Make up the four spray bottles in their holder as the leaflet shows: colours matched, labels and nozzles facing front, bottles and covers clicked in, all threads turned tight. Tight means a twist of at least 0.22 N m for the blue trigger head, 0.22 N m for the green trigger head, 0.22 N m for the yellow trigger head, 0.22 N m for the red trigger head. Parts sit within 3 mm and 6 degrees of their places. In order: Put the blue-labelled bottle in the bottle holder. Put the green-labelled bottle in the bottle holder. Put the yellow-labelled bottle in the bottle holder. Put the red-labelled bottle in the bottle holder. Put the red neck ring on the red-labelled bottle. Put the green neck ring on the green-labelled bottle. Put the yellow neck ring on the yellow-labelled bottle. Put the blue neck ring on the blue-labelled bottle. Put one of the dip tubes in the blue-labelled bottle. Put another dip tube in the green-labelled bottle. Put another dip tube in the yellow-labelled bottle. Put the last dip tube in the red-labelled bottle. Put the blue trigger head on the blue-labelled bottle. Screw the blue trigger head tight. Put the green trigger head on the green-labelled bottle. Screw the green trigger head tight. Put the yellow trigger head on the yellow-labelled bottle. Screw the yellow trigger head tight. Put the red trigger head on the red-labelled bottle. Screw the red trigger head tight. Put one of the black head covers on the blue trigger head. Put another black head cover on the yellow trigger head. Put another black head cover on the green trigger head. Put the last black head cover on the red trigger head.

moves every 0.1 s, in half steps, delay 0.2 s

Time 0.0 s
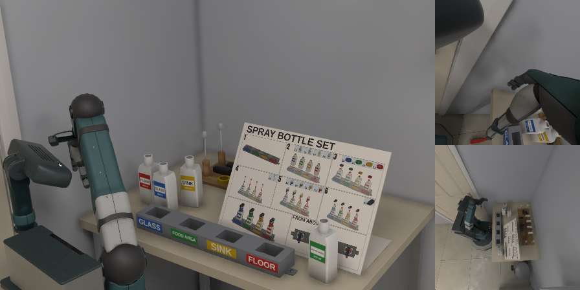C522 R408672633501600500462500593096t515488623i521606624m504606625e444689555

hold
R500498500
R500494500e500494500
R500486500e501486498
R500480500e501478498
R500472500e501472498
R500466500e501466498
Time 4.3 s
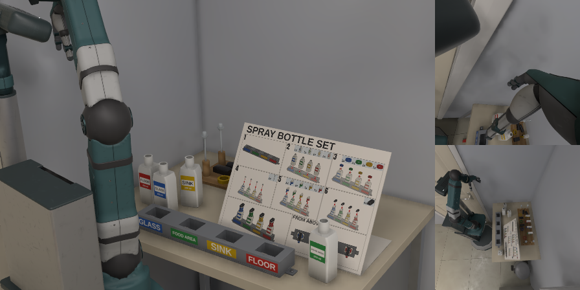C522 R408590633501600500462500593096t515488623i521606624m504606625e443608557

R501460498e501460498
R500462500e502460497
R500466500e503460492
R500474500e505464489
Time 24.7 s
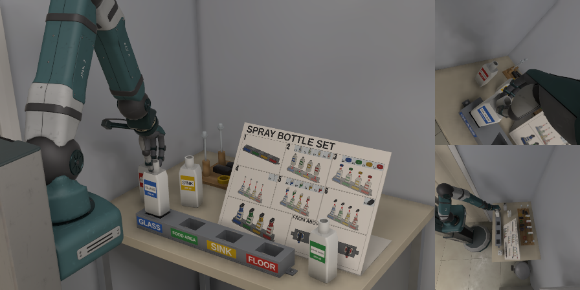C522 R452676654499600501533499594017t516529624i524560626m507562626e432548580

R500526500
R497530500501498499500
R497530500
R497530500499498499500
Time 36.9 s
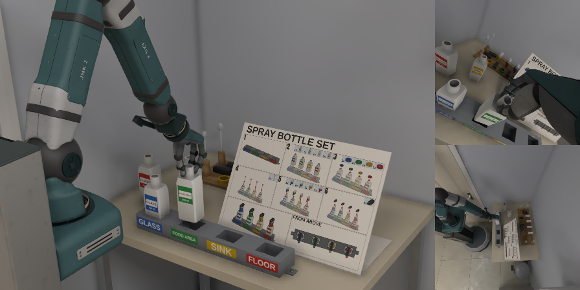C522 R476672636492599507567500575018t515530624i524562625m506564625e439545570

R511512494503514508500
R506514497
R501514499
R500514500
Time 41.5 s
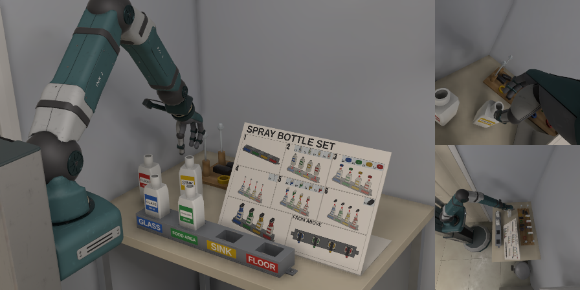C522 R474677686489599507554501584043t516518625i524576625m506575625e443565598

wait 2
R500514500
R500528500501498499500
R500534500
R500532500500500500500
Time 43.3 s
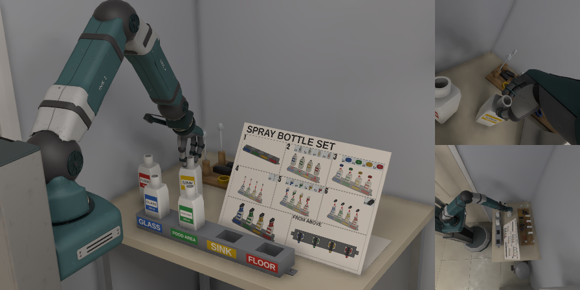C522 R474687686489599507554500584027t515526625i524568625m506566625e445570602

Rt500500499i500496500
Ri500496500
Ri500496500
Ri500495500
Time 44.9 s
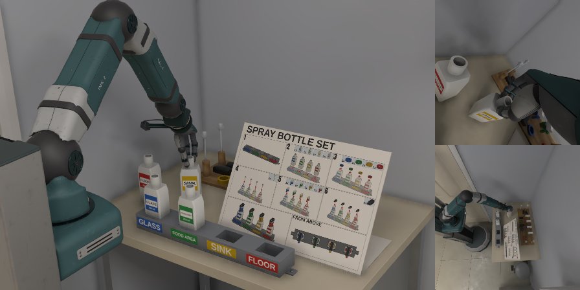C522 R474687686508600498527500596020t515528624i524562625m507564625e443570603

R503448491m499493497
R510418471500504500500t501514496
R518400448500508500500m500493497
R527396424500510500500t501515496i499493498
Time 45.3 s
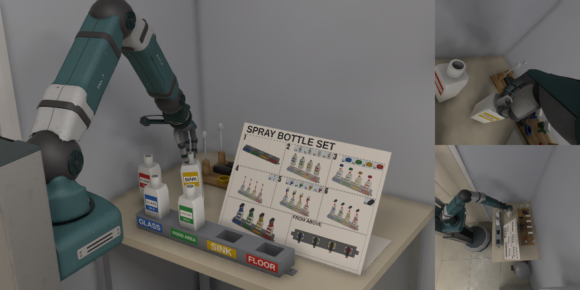C522 R474682686508600498527500596018t515529624i524561625m506563625e443567600

R535404407500514500500t501516495i498491497m500492497
R542416397501518501500t502518494m500491496
R547428388503520500500t502519494i498490496m500490496
R551444381507524498500
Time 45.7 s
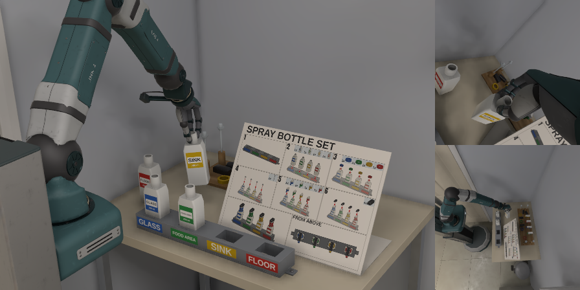C522 R478662672508600499533499594018t515529624i524561625m506563625e439552583

R554462378510528498500
R554484384508530500500
R553504391504530501500
R549524404502528504500
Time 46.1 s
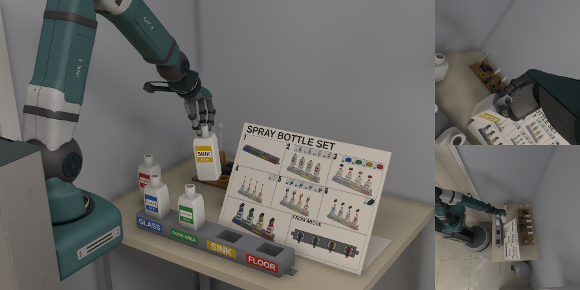C522 R487650648509600503549493587017t515529624i524560625m506563625e435542564

R543540417499526507500
R536552432496522507500
R531556447495518509500
R523554461495512506500
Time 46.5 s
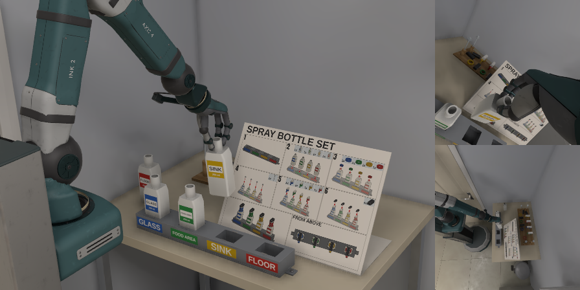C522 R496653628506600504566493575017t515529624i524560625m506563625e435540557

R516550471496508504500
R511546480497506503500t501516495i498492497m499492497
R507538490497504503500t501513496i499494498m500493498
R503528494499502501500
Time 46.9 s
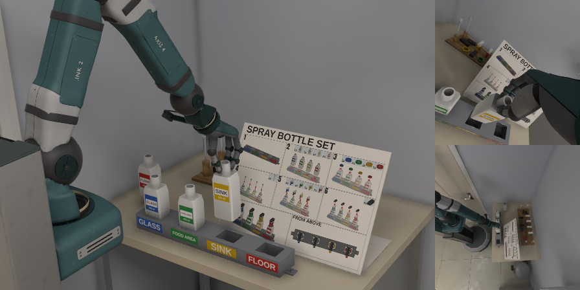C522 R500665620502600501573498569017t515529624i524560625m506563625e441542561

R503518497i499493498
R501512496
R501506499
hold
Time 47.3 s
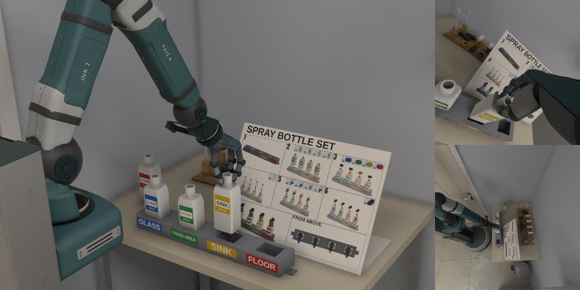C522 R500671618500600500574500567018t515529624i524561625m507563626e446545564

hold
hold
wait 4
R503510497503504500500
R505518494504506501500
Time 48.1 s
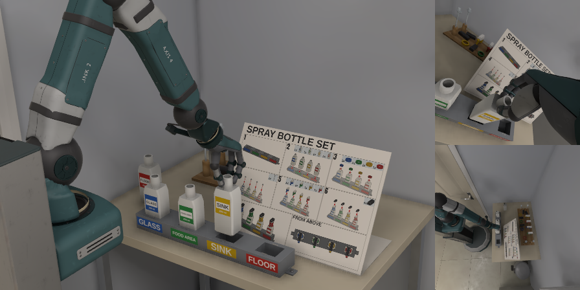C522 R501672618500600500574500567018t515529624i524561625m507563626e446545564

R505520494
R504516498500502500500
R500514500
R500516500
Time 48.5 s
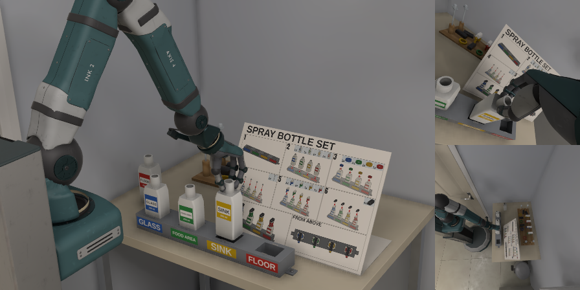C522 R501675617500600501576499565018t515529624i524561625m507563626e449546566

R499522501
R499526501500498500500
R497530503499496499500
R496530504499496499500
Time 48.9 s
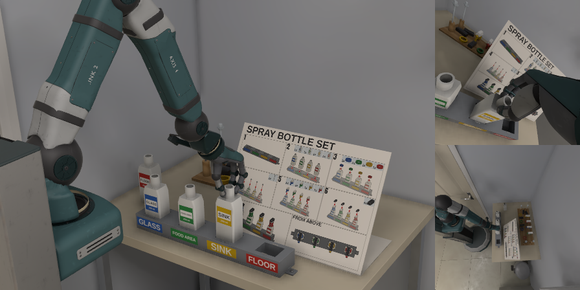C522 R501679618500600502576499565018t515529624i524561625m507563626e451548568

R496530504500496497500
R496526502500496497500t502514497
R497520500
R499518501t502515496m499492497
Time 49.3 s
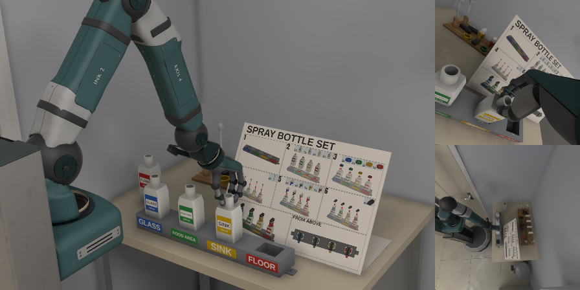C522 R501686618501600501574498567018t515529624i524561625m507563626e455552572

R500520500t502517495i498492497m499492496
R500522500t503519494i498491497m499491496
Rt502520493
R499516499499500501500
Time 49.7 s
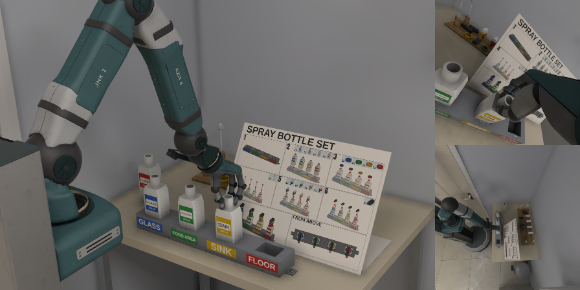C522 R501687619502600501574498568017t515529624i524560625m506562624e457554574

Rt502520494
hold
Rt501515496i499494498m500493498
R500512500t500505499i500498500m500498500
R500508500t500499500i500501500m500501500
R499504499t500497500i500503500m500503500
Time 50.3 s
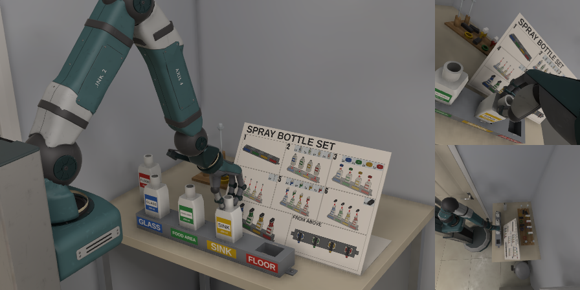C522 R501687619502600501574498568017t515529624i524560625m506562624e457554574

R499500499t500495500i500505500m500505500
Rt500489500i500514500m500512500
R500496500t500487500i500513500m500512500
R500478500t500494500i500509500m500507500
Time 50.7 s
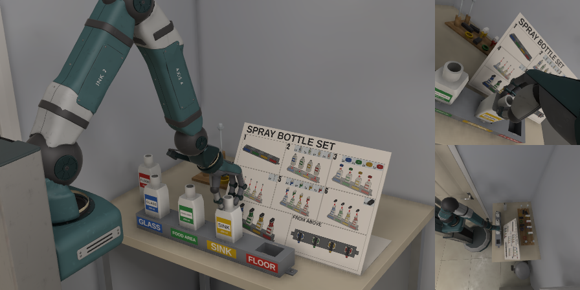C522 R500687618501600500574499568025t515525624i524564625m506566625e456554574

R500460500t500499501m501502501
R496456504
R489460514499498504500
R470468541498496511500t500501500
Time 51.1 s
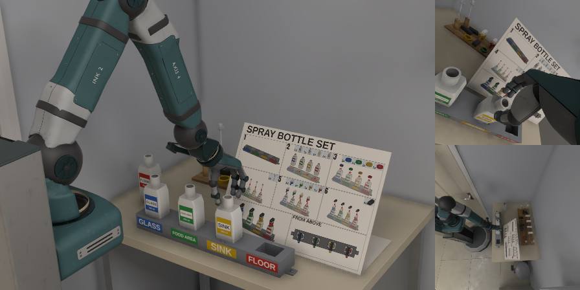C522 R500682619501600501574498568043t515517624i524575625m506576625e454551571

R451476567495494517500
R435484590494492521500
R425490603494494521500
R418494607496496521500
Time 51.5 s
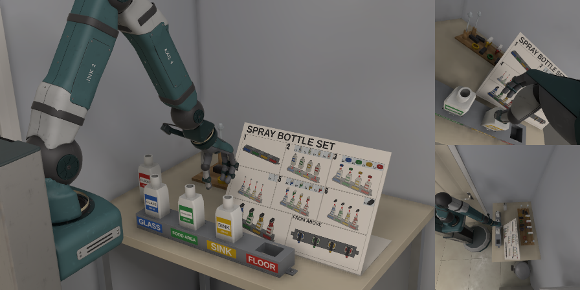C522 R493676628492600498571507570042t515518624i524575625m507575625e448548570

R416498607499498518500
R413500607506500514500
R413502605514502511500
R413502602521502506500
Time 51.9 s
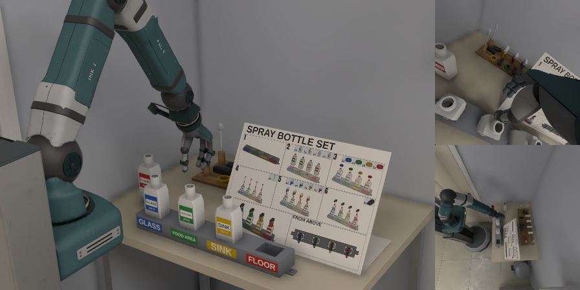C522 R477675650479598496567518572042t515518624i524575625m507575625e443550579

R415502599527502506500
R421502590527500506500
R428502580526500505500
R437502570523498505500
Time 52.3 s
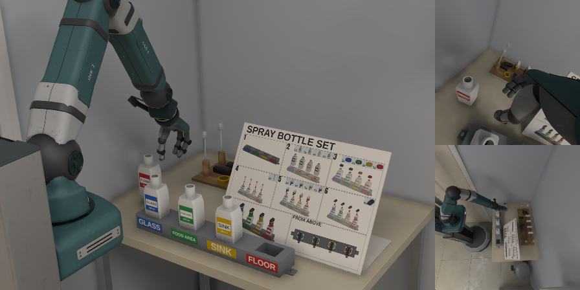C522 R460675672474596510567511573042t515518624i524575625m507575625e438555588

R447504560519498504500
R458506548514498502500
R466506539510498501500
R475508526504498501500
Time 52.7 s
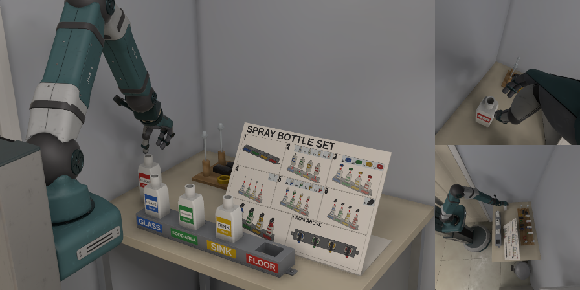C522 R448675686471593523566502575042t515518624i524575625m507575625e433559595

R486510515501498501500
R493506507
hold
hold
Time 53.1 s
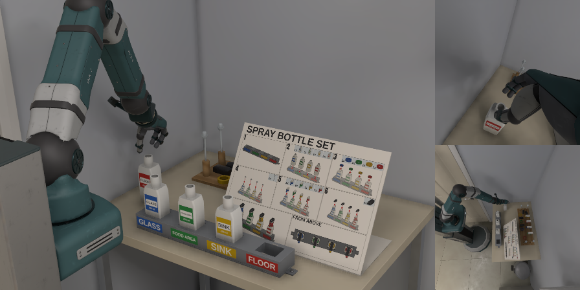C522 R444677691470592525565500576042t515518624i524575625m507575625e432562599

hold
hold
R501516499
R501530499
R500534500
